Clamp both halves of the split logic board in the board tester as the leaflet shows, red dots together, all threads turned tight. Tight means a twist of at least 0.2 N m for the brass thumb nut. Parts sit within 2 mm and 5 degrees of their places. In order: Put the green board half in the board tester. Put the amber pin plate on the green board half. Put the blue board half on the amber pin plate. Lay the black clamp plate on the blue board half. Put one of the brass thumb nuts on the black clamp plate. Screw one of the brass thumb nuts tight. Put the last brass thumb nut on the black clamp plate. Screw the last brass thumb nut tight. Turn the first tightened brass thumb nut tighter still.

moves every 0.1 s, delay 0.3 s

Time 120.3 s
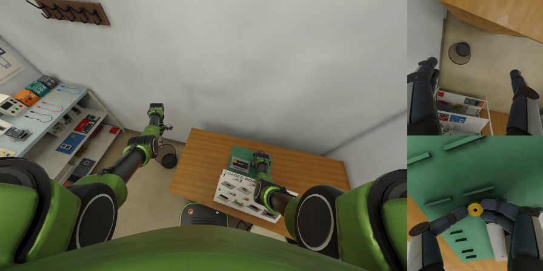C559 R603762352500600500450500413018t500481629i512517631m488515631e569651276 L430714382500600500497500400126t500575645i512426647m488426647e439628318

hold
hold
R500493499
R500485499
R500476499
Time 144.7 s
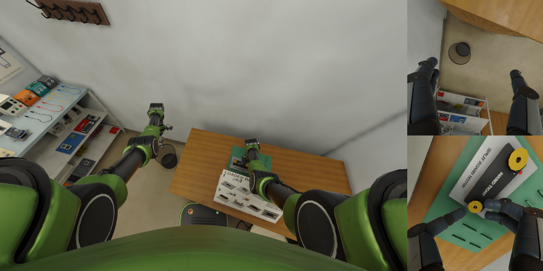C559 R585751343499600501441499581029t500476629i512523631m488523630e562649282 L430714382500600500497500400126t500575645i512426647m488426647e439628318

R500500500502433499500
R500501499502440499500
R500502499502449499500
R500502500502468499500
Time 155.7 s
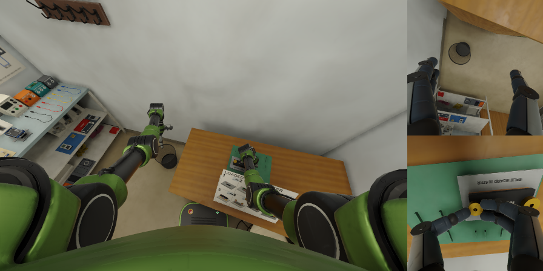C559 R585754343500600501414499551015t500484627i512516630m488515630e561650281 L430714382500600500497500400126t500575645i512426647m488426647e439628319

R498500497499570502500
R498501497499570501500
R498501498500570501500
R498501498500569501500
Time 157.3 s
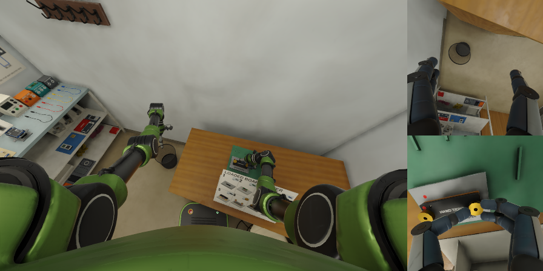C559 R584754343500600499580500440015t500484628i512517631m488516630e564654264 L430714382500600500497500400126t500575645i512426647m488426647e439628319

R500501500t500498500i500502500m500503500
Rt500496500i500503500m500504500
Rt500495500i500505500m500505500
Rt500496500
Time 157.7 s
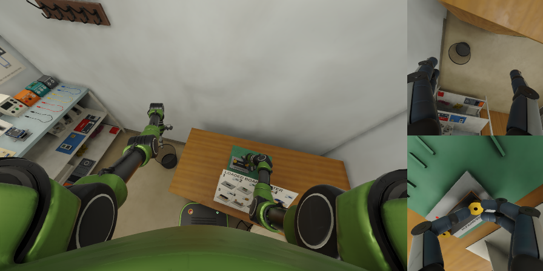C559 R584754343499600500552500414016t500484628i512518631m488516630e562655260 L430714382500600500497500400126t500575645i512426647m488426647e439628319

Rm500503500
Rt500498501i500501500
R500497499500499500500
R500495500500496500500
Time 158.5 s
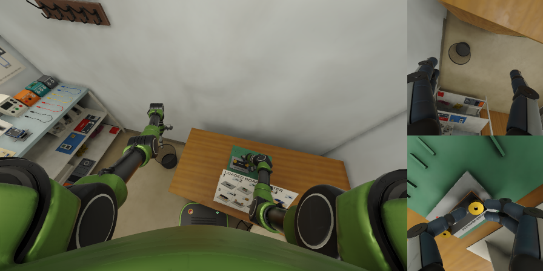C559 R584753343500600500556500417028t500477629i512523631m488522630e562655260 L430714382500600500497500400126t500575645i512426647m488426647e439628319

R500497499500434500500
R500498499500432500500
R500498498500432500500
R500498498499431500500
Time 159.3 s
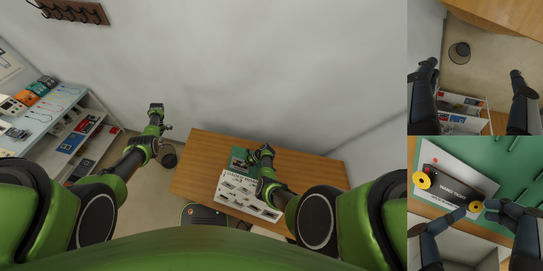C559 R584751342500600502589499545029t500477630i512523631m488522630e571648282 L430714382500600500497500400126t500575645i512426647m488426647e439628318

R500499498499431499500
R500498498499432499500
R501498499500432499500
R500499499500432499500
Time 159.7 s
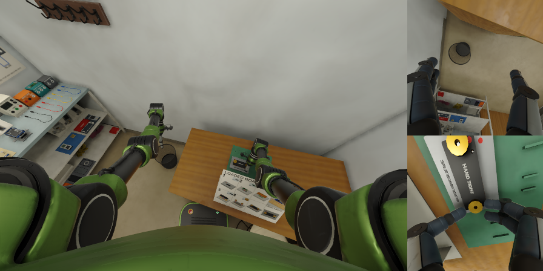C559 R584752342499600501528499596029t500477630i512523631m488522630e569644291 L430714382500600500497500400126t500575645i512426647m488426647e439628318

R500499499500431499500
R500499500500431499500
R500499499500432499500
R500500499501432499500
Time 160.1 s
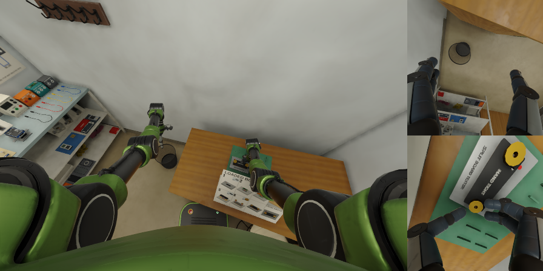C559 R584751342499600501450499586029t500477630i512523631m488522630e564647286 L430714382500600500497500400126t500575645i512426647m488426647e439628318

R500500499501432499500
R500500500501433500500
R500501500501439500500
R500502500502449500500
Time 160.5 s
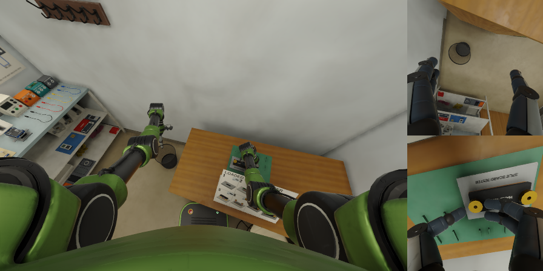C559 R585751343499600499403499523029t500477630i512523631m488522630e560652272 L430714382500600500497500400126t500575645i512426647m488426647e439628318

R500502500502467500500
hold
hold
hold
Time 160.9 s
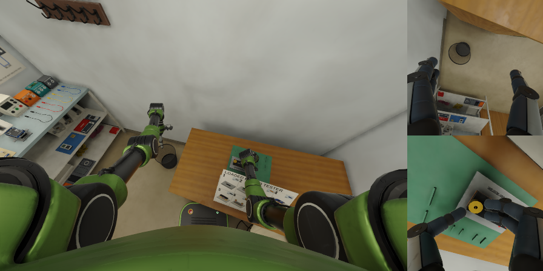C559 R585752343500600499408499461029t500477630i512523631m488522630e559655261 L430714382500600500497500400126t500575645i512426647m488426647e439628319

hold
R500502499
R500504499t500502500i500497500m500498501
R500505499t500503499i500498499m500499500
R500505499t500503500i500497500m500497500
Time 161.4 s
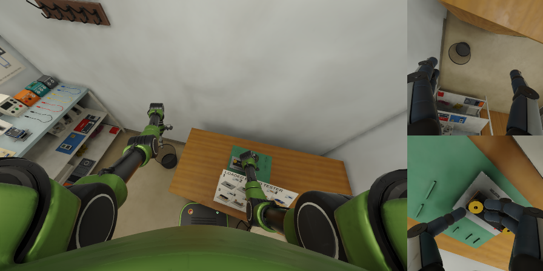C559 R585752343500600500410500457029t500477630i512523631m488522630e559655260 L430714382500600500497500400126t500575645i512426647m488426647e439628318

Rt500505500i500495500m500495500
hold
Rt500505500i500495500m500495500
Rt500499500i500499500m500495500
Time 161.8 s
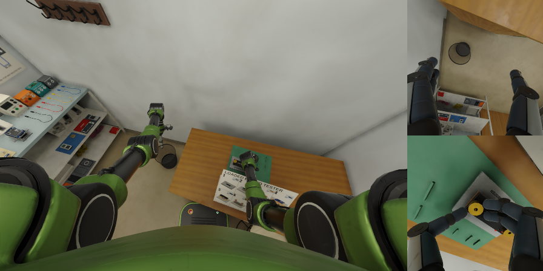C559 R585754343500600500410500457024t500480629i512520630m488520630e559655261 L430714382500600500497500400126t500575645i512426647m488426647e439628319

Rt500504498i500497499m500498499
Rt500510494i500493496m500494496
Rt500514492i500491495m500491495
R500500499500502500500i500491495m500491495
R500500499501512500500i500490495m500490495
R500500498500525500500
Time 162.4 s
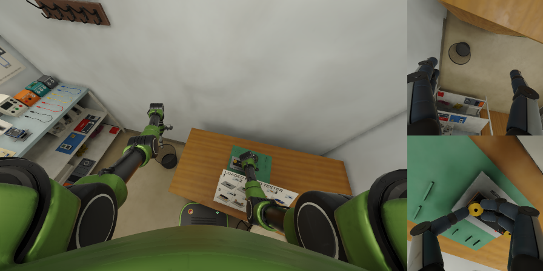C559 R585754343500600500410500457017t500483629i512517631m488516631e559655261 L430714382500600500497500400126t500575645i512426647m488426647e439628319

R500500498500540500500t500510495i500489494m500489494
R500500498499550500500i500488494
R500501498500555500500t500511494m500488493
R500501498500557500500
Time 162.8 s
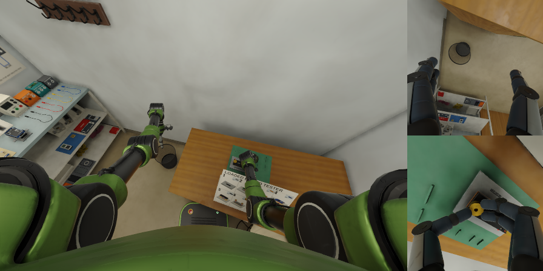C559 R585754343500600501404500473014t500486626i512517631m488517631e559654265 L430714382500600500497500400126t500575645i512426647m488426647e439628319

R499501498500558501500
R499501498500558501500
R499501498499558501500
R499501498499558501500
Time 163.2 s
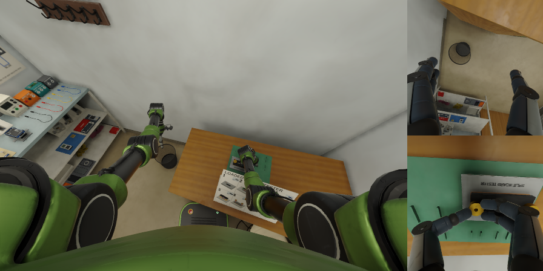C559 R585754343500600501407500536014t500486626i512517631m488517631e560651278 L430714382500600500497500400126t500575645i512426647m488426647e439628319

R499501498499558501500
R499501498500558501500
R498501498500558501500
R498501498500558501500
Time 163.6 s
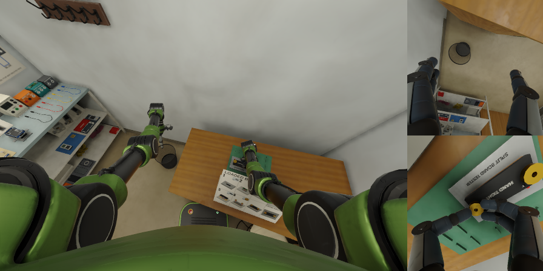C559 R585754343500600501450500587014t500486626i512517631m488517631e565645291 L430714382500600500497500400126t500575645i512426647m488426647e439628319

R498501499500558501500
R498501499500559501500
R498501499501559501500
R498501499501559501500
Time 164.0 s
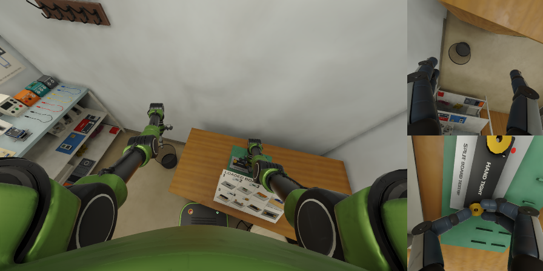C559 R584754342500600500516500599014t500486626i512517631m488517631e571641296 L430714382500600500497500400126t500575645i512426647m488426647e439628319

R499501499501558500500
R499501499500559500500
R500501498500559500500
R500501498501558501500t500509496m500485492
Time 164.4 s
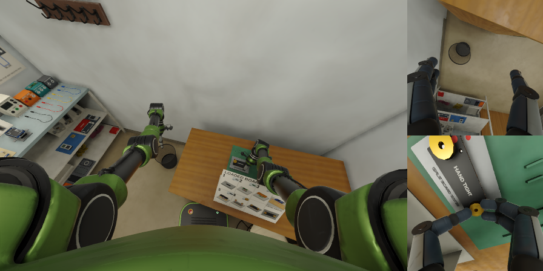C559 R584754343500600500575500567013t500487626i512516631m488518631e573645289 L430714382500600500497500400126t500575645i512426647m488426647e439628319

R500501498501552501500
R500501497501544501500
R499501497500529500500
R499501496500516500500
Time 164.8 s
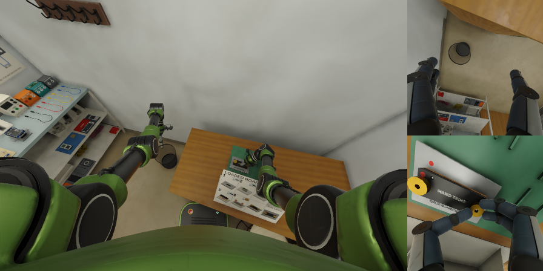C559 R584754343500600500600500506013t500487625i512515631m488519631e571650277 L430714382500600500497500400126t500575645i512426647m488426647e439628318

hold
Rt500511495m500484491
hold
R499501495500502500500
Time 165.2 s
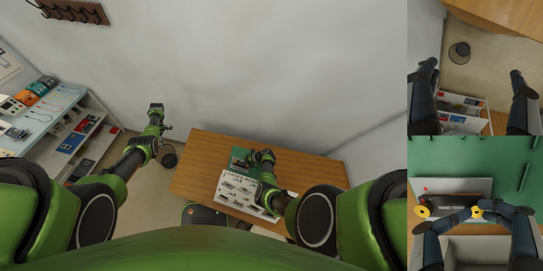C559 R584754343500600500597500474012t500487626i512512631m488519631e569651273 L430714381500600500497500400126t500575645i512426647m488426647e439628318

R499501495500511500500
R499501495500521500500
R499501495500529499500
R498501495500531500500
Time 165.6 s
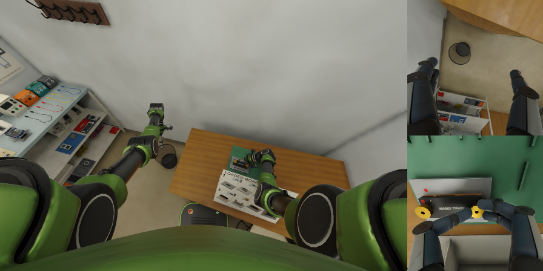C559 R584754343499600500596501471012t500487626i512512631m488519632e569651272 L430714381500600500497500400126t500575645i512426647m488426647e439628318

R498502495500523500500i500496497m500483491
hold
Ri500498498m500481490
hold
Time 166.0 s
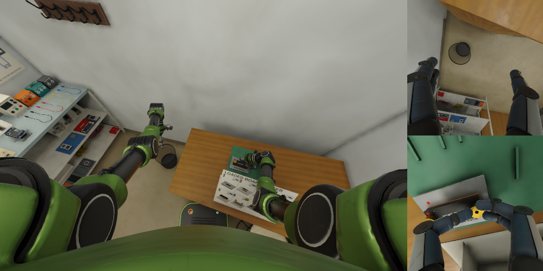C559 R584754344499600500582501443009t500488626i512509629m488519632e566653267 L430714381500600500497500400126t500575645i512426647m488426647e439628318

hold
R497502495500512500500
R497502495500523500500
R497502495500531500500i500499500
R497502495500531500500
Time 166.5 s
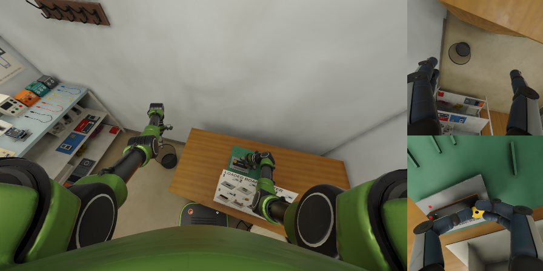C559 R584754344499600500580501440009t500488626i512509628m488519632e565653266 L430714382500600500497500400126t500575645i512426647m488426647e439628318

R496502495500523500500
hold
hold
Rt500511494i500502501m500480489
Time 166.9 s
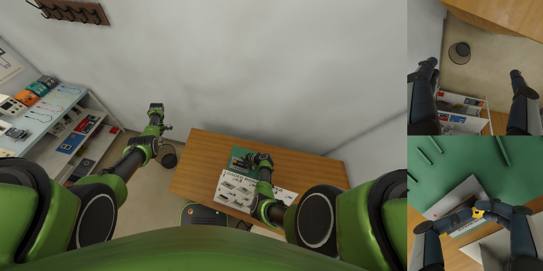C559 R584754344500600500558501418009t500488627i512507629m488520632e562654261 L430714382500600500497500400126t500575645i512426647m488426647e439628318

hold
Rt500508495m500484492
Rt500503499i500501500m500494498
Rt500499500m500501500
Rt500497500i500502500m500502500
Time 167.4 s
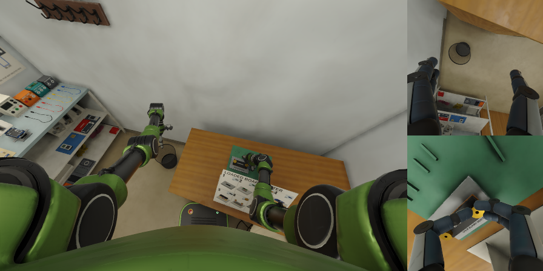C559 R584754344500600501553501415009t500488627i512507629m488520632e562654260 L429714382500600500497500400126t500575645i512426647m488426647e439628318

Rt500496500i500504500m500503500
Rt500495500i500506500m500504500
Rt500493502i500514502m500506500
R496501495t500493502i500517503m500505499
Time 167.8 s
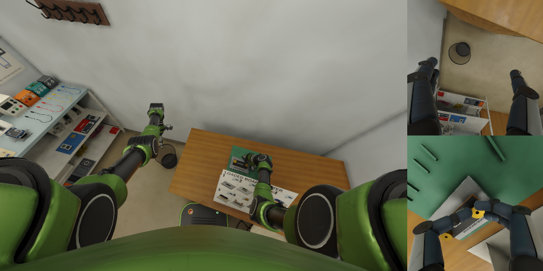C559 R584754344500600501552501414013t500485627i512507628m488522632e562654260 L429714382500600500497500400126t500575645i512426647m488426647e439628318

Rt500495502i500519504m500502499
Rt500497501i500518504m500498499
Ri500505502m500495500
Ri500497500
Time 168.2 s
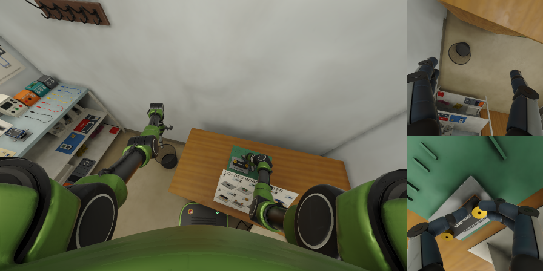C559 R584754343499600500552500414029t500478629i512521629m488528631e562655260 L430714381500600500497500400126t500575645i512426647m488426647e439628318

Ri500494500m500497500
hold
hold
hold
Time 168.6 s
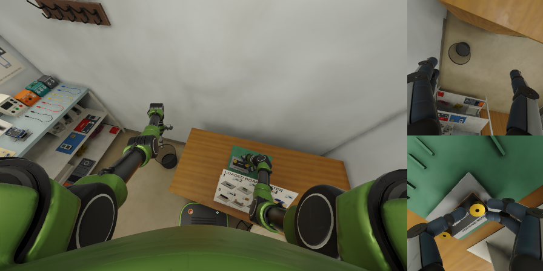C559 R584754343500600500552500414030t500477629i512525631m488523631e562655260 L430714382500600500497500400126t500575645i512426647m488426647e439628319

R500497499
R500495499500496500500
R500493499500484500500
R500493499500470499500
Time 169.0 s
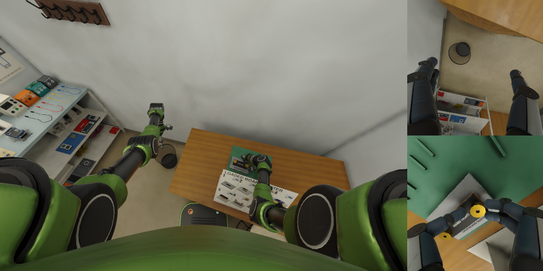C559 R584754343500600500552500414029t500477629i512523631m488523631e562655260 L430714382500600500497500400126t500575645i512426647m488426647e439628318

R500494499500454499500
R500495499500443500500
R500497499500436500500
R500498499500434501500
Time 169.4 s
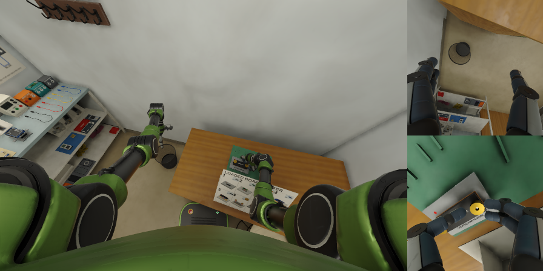C559 R584752343501600500574500433029t500477629i512523631m488523631e564654263 L430714382500600500497500400126t500575645i512426647m488426647e439628319

R500499498499434500500
R500498498499435500500
R500500498499441500500
R500501498499451500500
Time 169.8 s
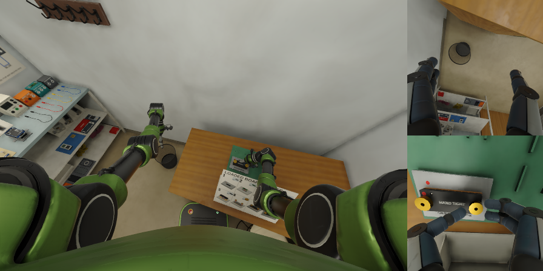C559 R584752343501600501600499503029t500477629i512523631m488523631e569651275 L430714382500600500497500400126t500575645i512426647m488426647e439628318

R499501498499469500500
R499500499499485500500
hold
R500499499
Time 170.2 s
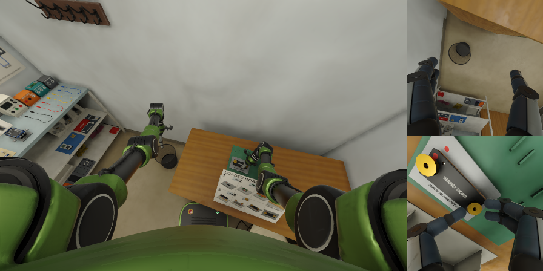C559 R584752342500600501580499559029t500477629i512523631m488523631e572646286 L430714382500600500497500400126t500575645i512426647m488426647e439628318

hold
R500499499500500500500
R500499499
hold
hold
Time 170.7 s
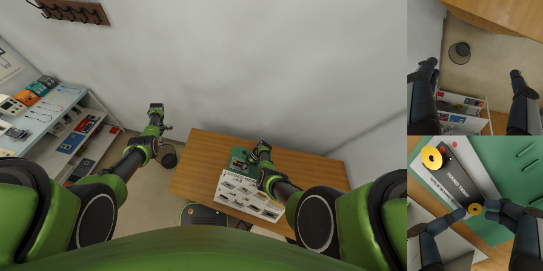C559 R584753342500600500578500563029t500477629i512523631m488523631e572646287 L430714382500600500497500400126t500575645i512426647m488426647e439628318

R500501497
R499503496
R499504496t500502499i500498499m500498499
R499503498t500503501i500496500m500496500
Rt500504501i500495500m500495500
R500500499t500504501i500495500m500495500
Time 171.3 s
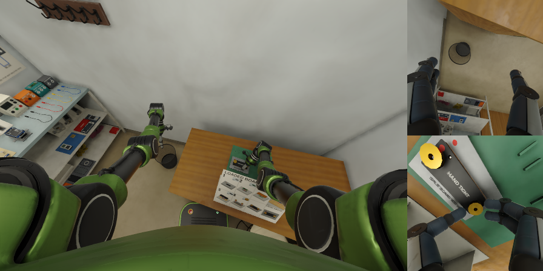C559 R584754342500600500578500563029t500477629i512523631m488522631e572646288 L430714382500600500497500400126t500575645i512426647m488426647e439628318

Rt500505500i500495500m500495500
Rt500505500i500495500m500495500
Rt500501500i500499500m500499500
Rt500506496i500496497m500496497
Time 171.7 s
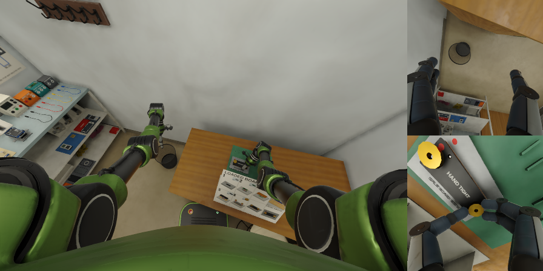C559 R584754342500600500578500563018t500482630i512517631m488517631e573645288 L430714382500600500497500400126t500575645i512426647m488426647e439628318

Rt500512492i500491495m500492495
R499500498500501500500t500515489i500488493m500488493
R499499499500511500500t500513492
R499500499500523500500m500488494
R499500499500532500500
R500500499500534500500
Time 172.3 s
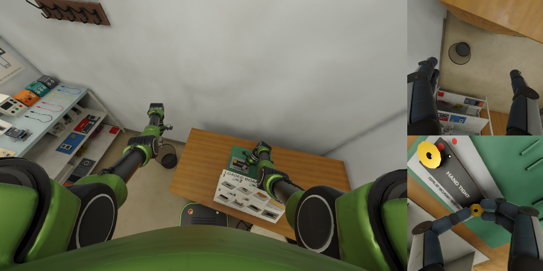C559 R584754342500600500578500562013t500487626i512517631m488517631e573645288 L430714382500600500497500400126t500575645i512426647m488426647e439628318

R500500498500525500500m500486493
hold
hold
Rm500484492
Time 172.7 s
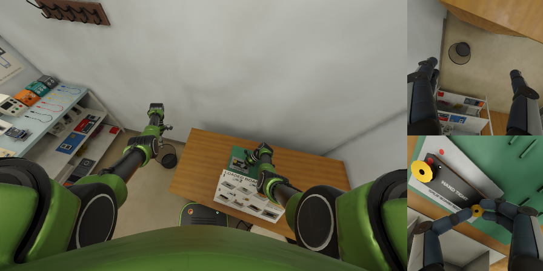C559 R584754342500600500594500533013t500487626i512515631m488519632e572648283 L430714382500600500497500400126t500575645i512426647m488426647e439628318

hold
R501501496500503500500
R501501496500512500500
R501501496500522500500
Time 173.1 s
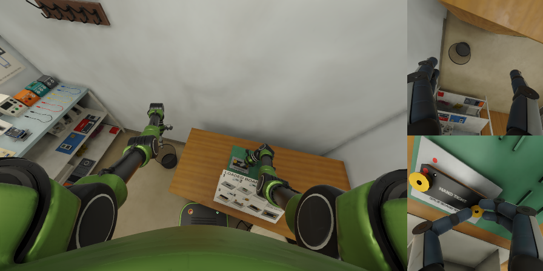C559 R583754342500600500596500527013t500487626i512514631m488519632e572648281 L430714381500600500497500400126t500575645i512426647m488426647e439628318

R500501496500530500500
R500501495500531500500
R500501495500523500500i500494496m500484491
hold
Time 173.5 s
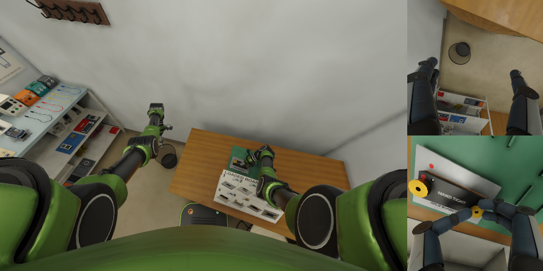C559 R584754342500600500600500508011t500487626i512512630m488519632e571649278 L430714381500600500497500400126t500575645i512426647m488426647e439628318

R499501494
hold
hold
Rt500508496i500497498m500486493
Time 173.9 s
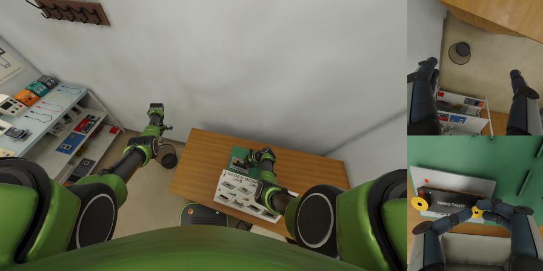C559 R584754343500600501599500490010t500487626i512510630m488519632e570651275 L430714381500600500497500400126t500575645i512426647m488426647e439628318

Rt500503499i500499499m500495498
Rt500499500i500501500m500501500
Rt500498500i500503500m500502500
Rt500496500i500504500m500503500
Rt500495500i500506500m500504500
Rt500492502i500514501m500505499
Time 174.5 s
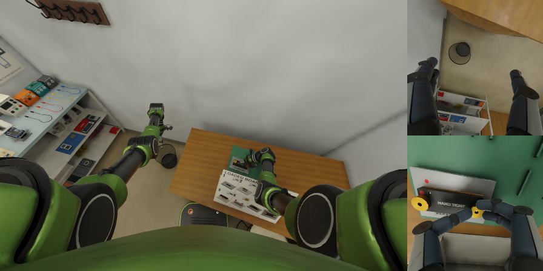C559 R584754343500600501599500489011t500487626i512510630m488520632e570651274 L430714381500600500497500400126t500575645i512426647m488426647e439628318

Rt500494503i500516502m500503499
Ri500517502m500499499
Rt500498502i500506502
Ri500499501
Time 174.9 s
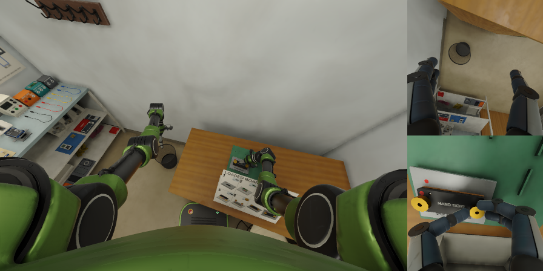C559 R583754342500600500599500489023t500480627i512515628m488524631e569651273 L430714381500600500497500400126t500575645i512426647m488426647e439628318

Rt500499501i500496500
hold
hold
hold
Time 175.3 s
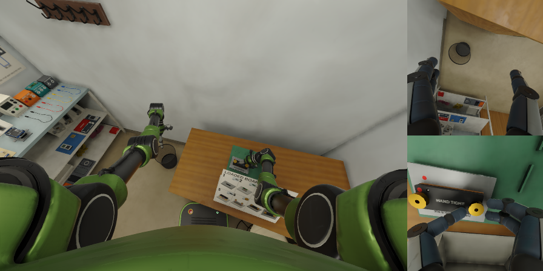C559 R583754342500600500599500488030t500477629i512525631m488523631e569651274 L430714382500600500497500400126t500575645i512426647m488426647e439628319

hold
R500491499
R499483499500497500500
R497479501500485500500
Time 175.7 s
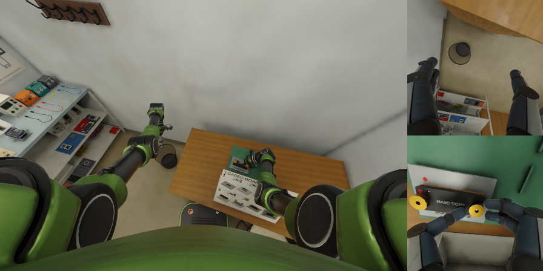C559 R583754342500600500599500488029t500477630i512523631m488523631e569651274 L430714382500600500497500400126t500575645i512426647m488426647e439628318

R493483501500470500500
R490490504500454500500
R488496504499444500500
R487498505499438500500
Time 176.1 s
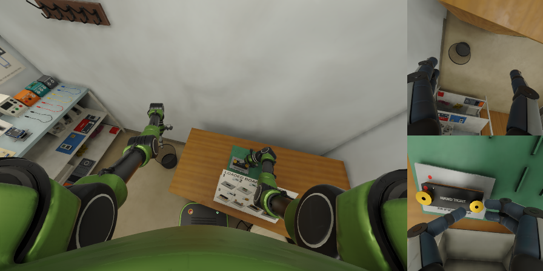C559 R583749342500600501600500497029t500477630i512523631m488523631e568651273 L430714382500600500497500400126t500575645i512426647m488426647e439628319

R486499505499437500500
R486499505500437500500
R486499504500437500500
R486499503500437500500
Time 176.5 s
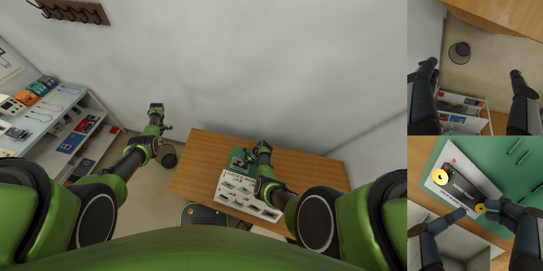C559 R579748344500600501581499559029t500477630i512523631m488523631e568648284 L430714382500600500497500400126t500575645i512426647m488426647e439628318

R486499504499436500500
R486499505499437499500
R486500505500437499500
R486500504500437500500
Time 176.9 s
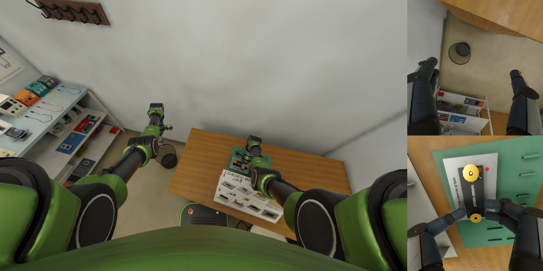C559 R574748345500600501519499598029t500477630i512523631m488523631e564645290 L430714382500600500497500400126t500575645i512426647m488426647e439628318

R486500503500436500500
R487499504500436500500
R487500503501437499500
R487500504501439499500
